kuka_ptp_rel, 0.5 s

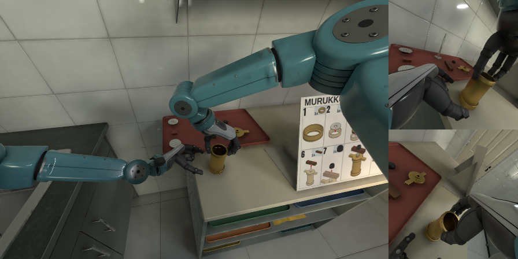R joints 128 11 -124 94 111 -99 170, 478 -152 99, 1 0 -100, -19 -98 -1, 49, tips 15 14 124, 24 78 125, 7 78 125. L joints 99 23 -123 101 131 19 30, 493 -92 37, -23 -88 -42, -97 26 -1, 50, tips 15 -2 125, 15 -91 125, 6 -44 74. Torso joints 231. Base. Head -10 40. Camera 183 -15 454, 75 -13 -64, -17 -98 0

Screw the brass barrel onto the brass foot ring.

R: PTP_REL {A1 3.86, A2 -4.16, A3 -7.47, A4 -2.85, A5 8.47, A6 5.06, A7 0.49}
R: GRIP(34.4)
L: PTP_REL {A1 -0.42, A2 -0.11, A3 0.15, A4 -0.39, A5 -0.31, A6 -0.15, A7 0.13}
SET_torso({t1 1.5})
